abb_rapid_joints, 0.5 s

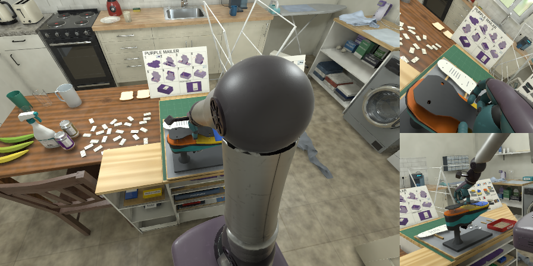R joints -17 13 -19 122 2 9 5, 503 -1 227, 0 0 -100, 99 -13 0, 22, tips 17 21 107, 17 70 108, 6 45 62, -10 42 56, -22 42 51. Torso joints 798. Base. Camera 16 130 801, 62 -21 -76, -31 -95 0
MoveAbsJ [-17.1,12.9,-19.5,121.6,1.8,9.2,5.1], vmax, fine, tool0;
g_MoveTo 21.6;
Set_thumb [16.9,21.0,107.2];
Set_index [17.0,70.5,107.8];
Set_middle [6.2,44.7,62.5];
Set_ring [-9.9,42.2,56.1];
Set_little [-21.8,41.7,50.5];
Set_torso [798.4];
Set_base [0.0,0.0,0.0];

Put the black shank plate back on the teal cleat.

MoveAbsJ [-15.2,13.4,-17.5,122.1,3.0,7.8,4.0], vmax, fine, tool0;
g_MoveTo 6.8;
Set_thumb [17.7,37.8,101.6];
Set_index [20.0,54.8,101.3];
Set_middle [6.1,44.7,62.4];
Set_ring [-10.4,41.7,56.9];
Set_little [-21.3,41.3,50.8];
Set_base [0.1,0.2,0.0];
